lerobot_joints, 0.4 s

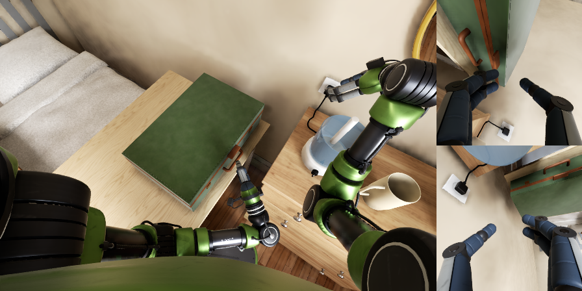R joints 14 22 134 2 -101 -135, 572 -277 482, 46 37 -81, -70 71 -7, 42, tips 0 -30 145, 12 29 146, -12 29 146. L joints -74 1 76 -109 -108 -68, 396 -32 205, 89 35 -29, 17 33 93, 33, tips 0 26 145, 12 -25 146, -12 -25 146. Torso joints 752. Base. Head 8 62. Camera 97 7 938, 46 7 -88, 14 -99 0
{"right_j1.pos": 14.5, "right_j2.pos": 22.1, "right_j3.pos": 134.2, "right_j4.pos": 1.9, "right_j5.pos": -101.1, "right_j6.pos": -135.4, "right_grip.pos": 33, "right_thumb_x.pos": 0.0, "right_thumb_y.pos": -30.1, "right_thumb_z.pos": 145.5, "right_index_x.pos": 11.5, "right_index_y.pos": 28.9, "right_index_z.pos": 146.4, "right_middle_x.pos": -11.5, "right_middle_y.pos": 29.2, "right_middle_z.pos": 146.5, "left_j1.pos": -73.8, "left_j2.pos": 0.8, "left_j3.pos": 76.0, "left_j4.pos": -109.3, "left_j5.pos": -108.5, "left_j6.pos": -68.1, "left_grip.pos": 26, "left_thumb_x.pos": 0.0, "left_thumb_y.pos": 25.7, "left_thumb_z.pos": 145.2, "left_index_x.pos": 11.5, "left_index_y.pos": -24.9, "left_index_z.pos": 146.3, "left_middle_x.pos": -11.5, "left_middle_y.pos": -24.7, "left_middle_z.pos": 146.2, "t1.pos": 751.5, "forward.pos": 0.0, "left.pos": 0.0, "turn_left.pos": 0.0, "pan.pos": 8.1, "tilt.pos": 62.0}

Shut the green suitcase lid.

{"right_j1.pos": 14.4, "right_j2.pos": 22.1, "right_j3.pos": 134.2, "right_j4.pos": 1.8, "right_j5.pos": -101.1, "right_j6.pos": -135.4, "right_grip.pos": 34, "right_thumb_x.pos": 0.0, "right_thumb_y.pos": -30.0, "right_thumb_z.pos": 145.7, "right_index_x.pos": 11.5, "right_index_y.pos": 28.7, "right_index_z.pos": 146.5, "right_middle_x.pos": -11.5, "right_middle_y.pos": 29.2, "right_middle_z.pos": 146.7, "left_j1.pos": -76.6, "left_j2.pos": -2.7, "left_j3.pos": 89.8, "left_j4.pos": -108.9, "left_j5.pos": -108.4, "left_j6.pos": -76.0, "left_grip.pos": 27, "left_thumb_x.pos": 0.0, "left_thumb_y.pos": 26.6, "left_thumb_z.pos": 145.1, "left_index_x.pos": 11.5, "left_index_y.pos": -25.0, "left_index_z.pos": 146.2, "left_middle_x.pos": -11.5, "left_middle_y.pos": -24.8, "left_middle_z.pos": 146.1, "t1.pos": 751.5, "forward.pos": 0.1, "left.pos": -0.1, "turn_left.pos": 0.0, "pan.pos": 8.1, "tilt.pos": 62.0}
